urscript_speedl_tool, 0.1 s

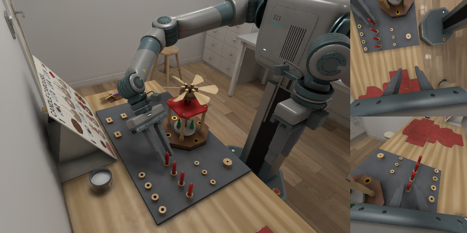R 1 561 491, 47 77 -44, -68 0 -73, 30. L 283 398 366, 0 100 -1, 85 1 53, 45. Base. Camera 622, 4 62 78, 100 -6 0

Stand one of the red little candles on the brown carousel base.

speedl(in_tool([0.000, 0.000, 0.000, 0.00, 0.00, 0.00]), a=5) # right
rq_move(253) # right
speedl(in_tool([0.000, 0.000, 0.000, 0.00, 0.00, 0.00]), a=5) # left
rq_move(166) # left
set_base([0.000, 0.000, 0.00])
